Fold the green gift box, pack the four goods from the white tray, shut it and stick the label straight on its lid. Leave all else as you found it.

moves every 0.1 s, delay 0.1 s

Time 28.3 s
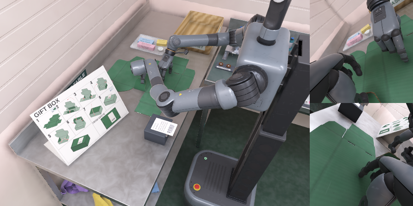C548 R515772553498600499439498421049t517501624i527589625m506544574r487541566e614711563 L483763537500600510501510401024t519480606i527423609m506456575r487460567e513697426

R503514501 L507527524501499500500
L506527519t499503501
L504523513
hold
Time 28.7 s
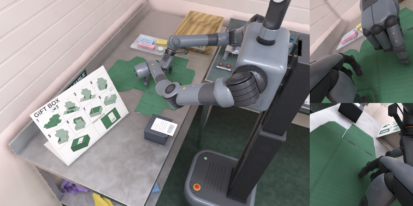C548 R515772553499600499439498421049t517501624i527589625m506544574r487541566e614711564 L487774545500599511502511401029t518485608i527423609m506456575r487460567e520700439

L499507502t499500500
hold
L498500500
L495487495t499500500
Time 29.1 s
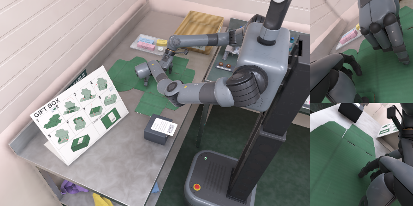C548 R515772553498600499439498421050t517500624i527588625m506544574r487541566e614711563 L487774546500599511502511401029t518485608i527423609m506456575r487460567e522700442

L492471488e479494470
L490460480
R503514501 L495462475t500499500
L507474470
